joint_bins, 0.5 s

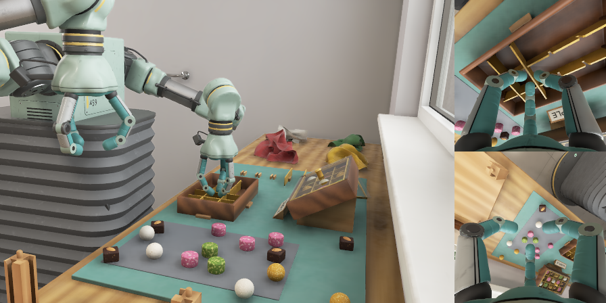R joints 121 84 -97 124 -125 137 81, 318 -420 230, 0 1 -100, 0 100 1, 44, tips 0 -30 132, 26 15 132, -26 15 132. L joints 67 10 -71 102 125 -140 44, 430 -12 50, -2 2 -100, 9 100 1, 14, tips 0 16 147, 12 -8 146, -13 -8 146. Torso joints 319. Base. Camera 676 -999 384, -22 95 -22, 97 23 4

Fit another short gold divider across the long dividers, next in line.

128 128 128 128 128 128 128 79 128 128 128 128 128 128 128 128 128 139 133 126 130 138 132 134 37 128 130 128 130 128 128 126 127 128 128 128 128 128
